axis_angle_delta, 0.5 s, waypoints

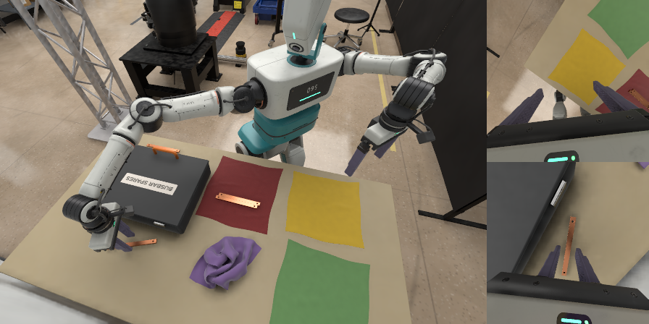R 199 -780 33, 0 0 -100, 92 -40 0, 38. L 441 -7 217, 0 0 -100, 0 -100 0, 128. Base. Camera 612 -551 780, -53 30 -79, 51 86 -2

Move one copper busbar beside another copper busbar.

right position: 0.0 0.0 -1.5; rotation: -0.91 0.01 -0.42 0.1; gripper: 3.2
left position: 0.0 0.0 0.0
base: 0.0 0.0 0.0
